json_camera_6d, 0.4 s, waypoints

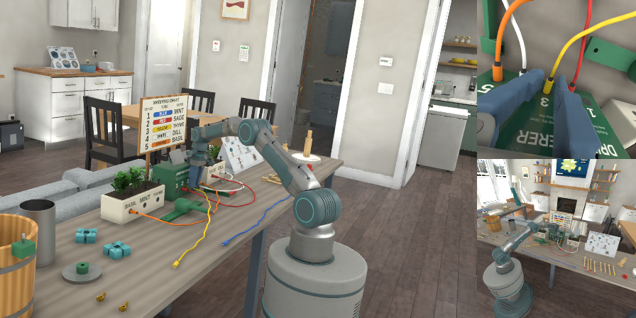R -219 124 2125, -21 94 26, -41 15 -90, 24. Base. Camera 743, 11 -96 -25
{"arm": {"position": [-0.219, 0.124, 2.125], "rotation": [0.888, 0.289, -0.358, -0.412, 0.153, -0.898], "gripper": 0.024}, "base": [0.000, 0.000, 0.000]}

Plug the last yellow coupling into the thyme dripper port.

{"arm": {"position": [-0.209, 0.088, 1.972], "rotation": [0.901, 0.433, -0.037, -0.227, 0.398, -0.889], "gripper": 0.024}, "base": [0.000, 0.000, 0.000]}
